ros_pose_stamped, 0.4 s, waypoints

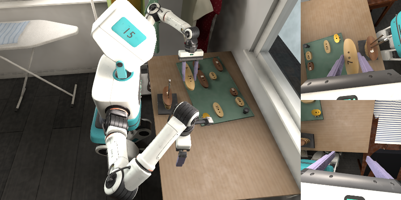R 321 -339 1092, 0 0 -100, 0 -100 0, 128. L 424 130 1000, 4 -39 -92, -100 -7 -1, 53. Base. Camera 227 -668 1866, -3 59 -80, 100 2 -2
right_pose: {position: {x: 0.3207, y: -0.3392, z: 1.0920}, orientation: {x: -1.000, y: 0.000, z: 0.000, w: 0.001}}
right_gripper: {position: 0.1280}
left_pose: {position: {x: 0.4238, y: 0.1296, z: 0.9998}, orientation: {x: 0.717, y: -0.668, z: 0.149, w: 0.134}}
left_gripper: {position: 0.0532}
base: {forward: 0.0000, left: 0.0000, turn_left: 0.000}

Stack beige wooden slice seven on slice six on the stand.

right_pose: {position: {x: 0.3205, y: -0.3393, z: 1.0921}, orientation: {x: -1.000, y: 0.000, z: 0.000, w: 0.001}}
left_pose: {position: {x: 0.3320, y: 0.1024, z: 1.0706}, orientation: {x: 0.707, y: -0.679, z: 0.144, w: 0.139}}
left_gripper: {position: 0.0402}
